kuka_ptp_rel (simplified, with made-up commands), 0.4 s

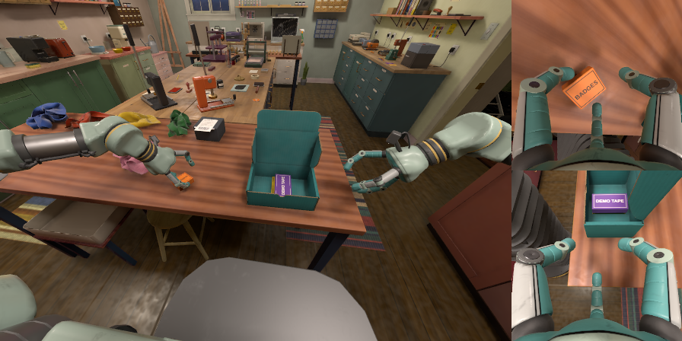R joints 102 63 -102 98 -63 77 -149, 476 -220 122, -2 74 -67, 87 -31 -38, 71, tips 0 -43 146, 38 22 146, -38 22 147. L joints 114 69 -122 114 -110 61 0, 510 336 41, 41 -22 -89, 78 -43 46, 75, tips 0 45 147, 39 -23 147, -40 -23 147. Torso joints 290. Base. Camera 107 12 470, 73 11 -68, 14 -99 0

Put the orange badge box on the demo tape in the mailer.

R: PTP_REL {A1 -0.02, A2 -0.04, A3 -0.01, A4 -0.07, A5 0.01, A6 0.02, A7 -0.03}
R: GRIP(71.7)
L: PTP_REL {A1 -1.65, A2 0.04, A3 -0.05, A4 0.18, A5 -1.62, A6 -1.61, A7 1.95}
L: GRIP(74.5)
